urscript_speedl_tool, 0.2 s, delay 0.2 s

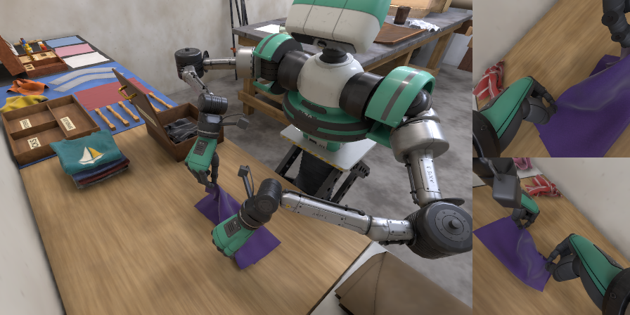R -66 532 543, 19 98 6, -52 15 -84, 0, tips 15 41 122, 17 54 124, 6 45 63, -10 43 56, -22 42 51. L -13 617 400, 10 97 20, 93 -17 34, 0, tips 16 -41 122, 17 -53 123, 6 -45 63, -11 -42 56, -22 -41 51. Base. Camera 641, 0 63 78, 100 0 0

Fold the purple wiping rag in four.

speedl(in_tool([-0.011, -0.012, -0.004, 0.07, 0.01, -0.07]), a=5) # right
rq_move(255) # right
set_thumb([0.000, 0.000, 0.000]) # right
set_index([0.000, 0.000, 0.000]) # right
set_middle([0.000, 0.000, 0.000]) # right
set_ring([0.000, 0.000, 0.000]) # right
set_little([0.000, 0.000, 0.000]) # right
speedl(in_tool([0.020, 0.051, -0.086, -0.01, -0.01, 0.08]), a=5) # left
rq_move(255) # left
set_thumb([0.000, 0.000, 0.000]) # left
set_index([0.000, 0.000, 0.000]) # left
set_middle([0.000, 0.000, 0.000]) # left
set_ring([0.000, 0.000, 0.000]) # left
set_little([0.000, 0.000, 0.000]) # left
set_base([0.000, 0.000, 0.00])
